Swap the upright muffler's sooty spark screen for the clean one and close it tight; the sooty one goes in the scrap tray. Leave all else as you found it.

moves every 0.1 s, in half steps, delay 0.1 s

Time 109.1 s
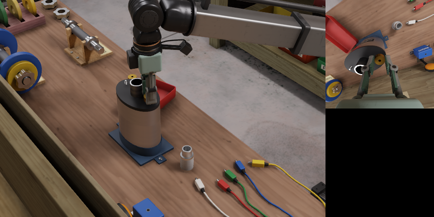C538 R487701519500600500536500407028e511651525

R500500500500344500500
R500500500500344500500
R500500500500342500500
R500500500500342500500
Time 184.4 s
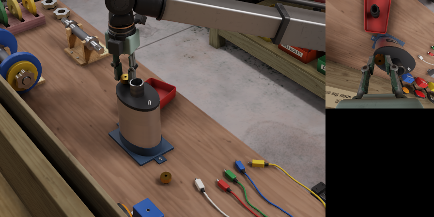C538 R471702540500600500586500449027e495652544

R500500500500656500500
R500500500500656500500
R500500500500658500500
R500500500500658500500
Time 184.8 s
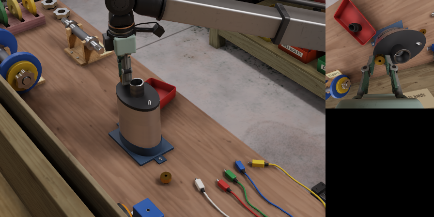C538 R471702540500600500530500405027e495652543

R500500500500658500500
R500502500500658500500
R500502500500658500500
R500502500500658500500
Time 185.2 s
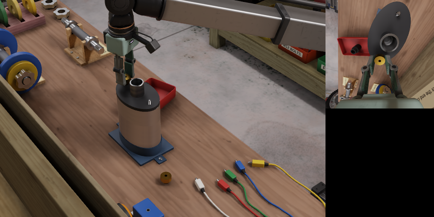C538 R471702540500600500441500420027e495652543

R500502500500658500500
R500502500500656500500
R500502500500656500500
R500502500500658500500
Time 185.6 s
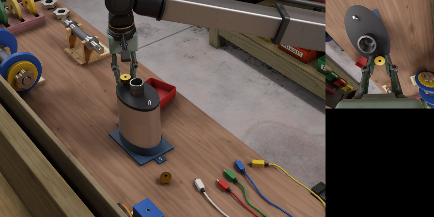C538 R471702541500600500402500480027e495652543

R500502500500658500500
R500502500500658500500
R500502500500650500500
R500502500500612500500
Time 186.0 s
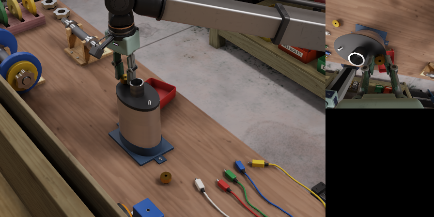C538 R471702540500600500426500567027e495652543

hold
hold
hold
hold
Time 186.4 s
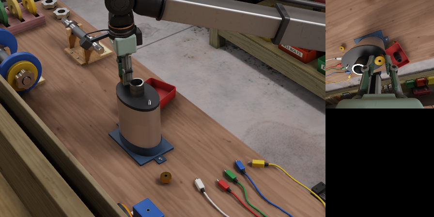C538 R471702540500600500465500594027e495652543

hold
R500502500500500500510
R500502500500500500504
hold
hold
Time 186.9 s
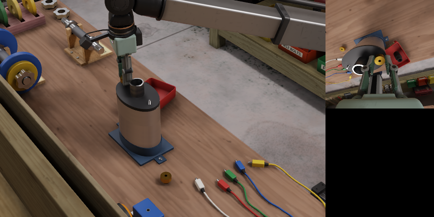C538 R471702540500600500466500594027e495652543

R500498500500492500500
R500498500500454500500
R499498498500410500500
R500500500500372500500
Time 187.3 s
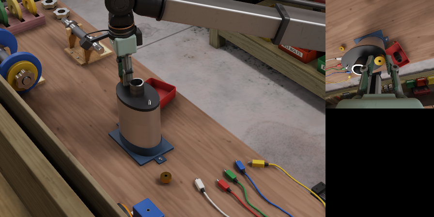C538 R471702540500600500461500592031e495652544

R500500500500354500500
R500500500500346500500
R500500500500344500500
R500500500500342500500
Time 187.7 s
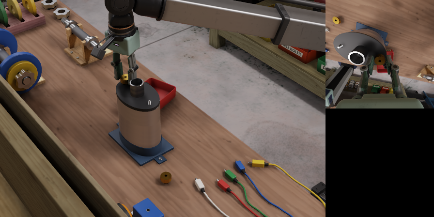C538 R471702540500600500411500545031e495652543

R500500500500342500500
R500500500500342500500
R500500500500342500500
R500500500500344500500
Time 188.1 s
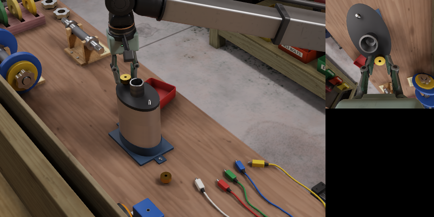C538 R471702540500600500407500464031e495652543

R500500500500344500500
R500500500500344500500
R500500500500342500500
R500500500500342500500
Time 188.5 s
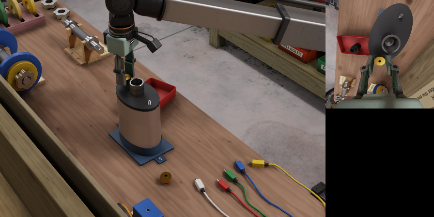C538 R471702540500600500464500407031e495652543

R500500500500342500500
R500500500500342500500
R500500500502342499500
R500500500502342499500
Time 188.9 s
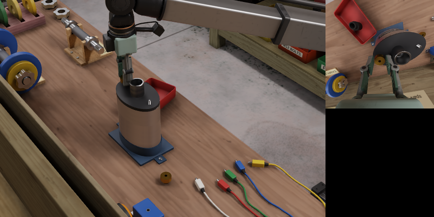C538 R471702540500600500545500411031e495652544

R500500500500342500500
R500500500500344500500
R500500500500344500500
R500500500500344500500
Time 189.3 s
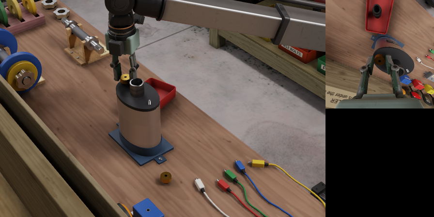C538 R471702540500600500597500474031e495652544

R500500500500342500500
R500500500500342500500
R500500500500342500500
R500500500500342500500
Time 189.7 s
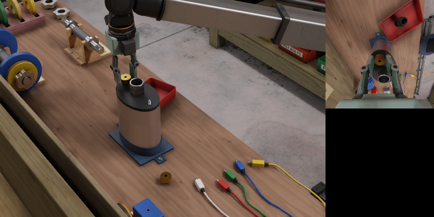C538 R471702540500600500584500554031e495652543

R500500500500350500500
R500500500500390500500
R500500500500434500500
hold
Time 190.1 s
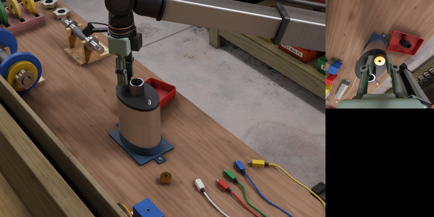C538 R471702540500600500522500598031e495652543

hold
hold
hold
R500500500500500500484
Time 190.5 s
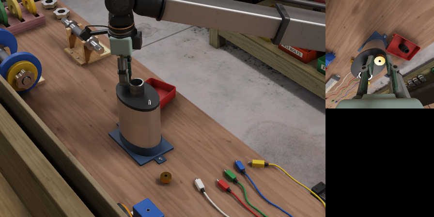C538 R471702540500600500509500600031e495652543

hold
hold
hold
R500500500500508500500
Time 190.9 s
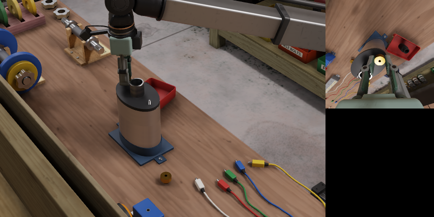C538 R471702540500600500509500600027e495652543

R500500500500546500500
R500500500500592500500
R500500500500628500500
R500500500500648500500
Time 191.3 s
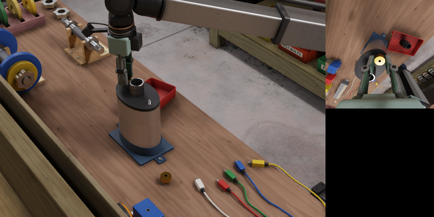C538 R471702540500600500535500594027e495652543

R500500500500654500500
R500500500500656500500
R500500500500656500500
R500500500500658500500
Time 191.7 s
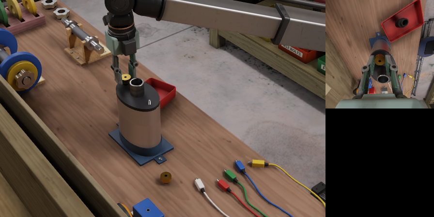C538 R471702540500600500592500539027e495652543

R500500500500658500500
R500500500500658500500
R500500500500658500500
R500500500500658500500
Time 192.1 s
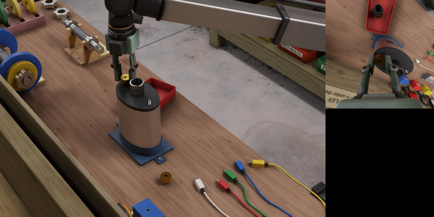C538 R471702540500600500591500458027e495652544

R500500500500658500500
R500500500500658500500
R500500500500656500500
R500500500500656500500
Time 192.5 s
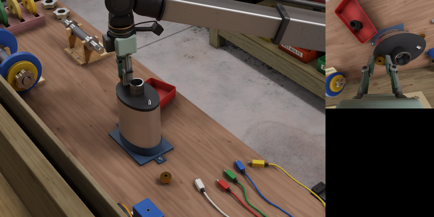C538 R471702540500600500530500405027e495652544

R500502500500656500500
R500502500500658500500
R500502500500658500500
R500502500500658500500
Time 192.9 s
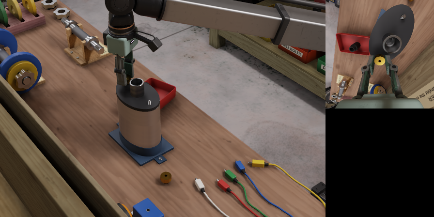C538 R471702540500600500450500414027e495652544

R500502500500658500500
R500500500500456500500
hold
R500500500500384500500
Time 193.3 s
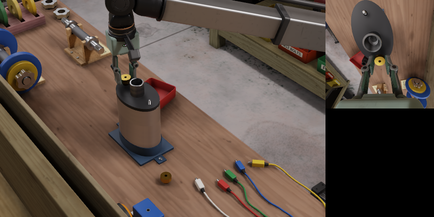C538 R471702540500600500408500460028e495652543

hold
hold
R500500500500512500500
R500500500500550500500
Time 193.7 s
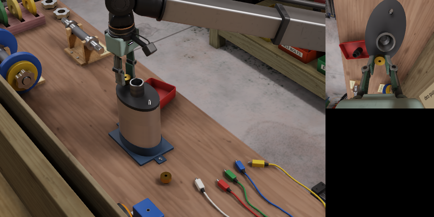C538 R471702540500600500438500421027e495652544

R500500500500578500500
R500500500500584500500
R500500500500566500500
R500500500500542500500
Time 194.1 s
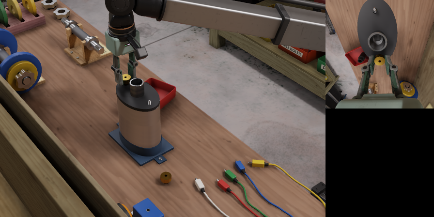C538 R471702540500600500415500448027e495652543

hold
hold
hold
hold
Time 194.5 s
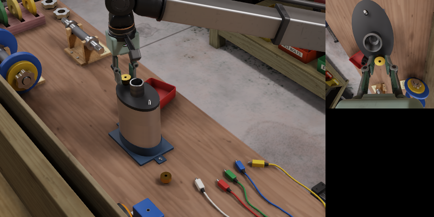C538 R471702540500600500409500458027e495652543

hold
R500500500500502500510
R500500500500502500507
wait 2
R500490500
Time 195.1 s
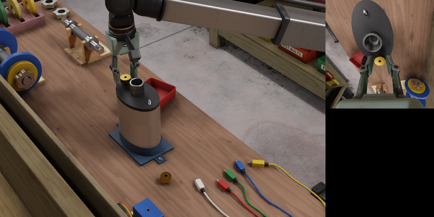C538 R471702540500600500409500459034e495652543

R500472500
R502452496500498500500
R505440490500492500500
R517440470500482500500
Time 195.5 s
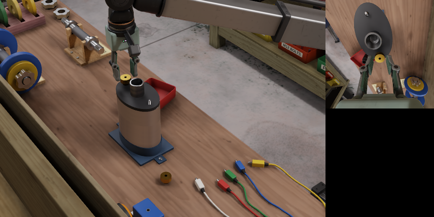C538 R471699540500600500409500459034e495649543

R530444443500468500500
R550458413500452500500
R563476389500438500500
R568500376500428500500
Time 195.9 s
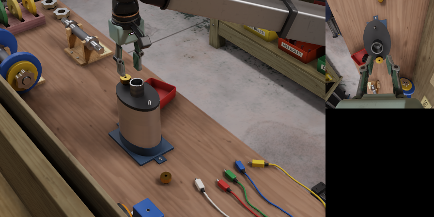C538 R476690531500600500418500443034e498641537

R570522372500420500500
R568546376500414500500
R566568383500410500500
R560588394499410498500
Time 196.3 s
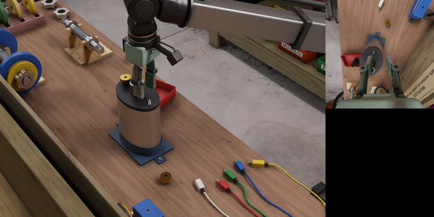C538 R485692514500600500443500418034e508643520

R553606408499410498500
R543622424499412498500
R535634439500416500500
R525638455500424500500
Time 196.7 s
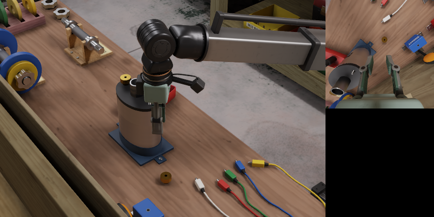C538 R494710498500600500494500400034e516657507

R518634469500434500500
R510616481500448500500
R506592492500464500500
R502564496500478500500
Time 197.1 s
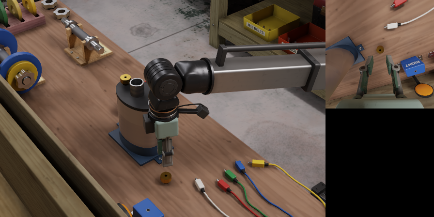C538 R497730493500600500528500404034e520675501

R502536499
hold
hold
hold
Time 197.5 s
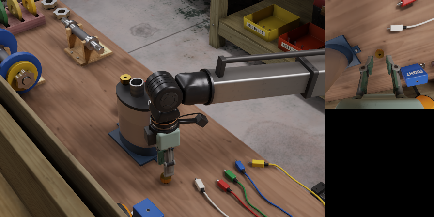C538 R497736492500600500534500406034e520682501

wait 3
R500510500500500500507
R498522501
R498534501
R498538501
R500536500
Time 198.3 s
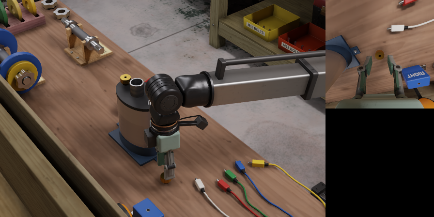C538 R497738492500600500535500406041e520685501

R500532500
R500524500
hold
hold
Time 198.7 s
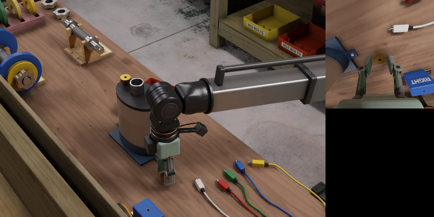C538 R497744492500600500535500406041e520689501

hold
hold
R500500500500500500482
hold
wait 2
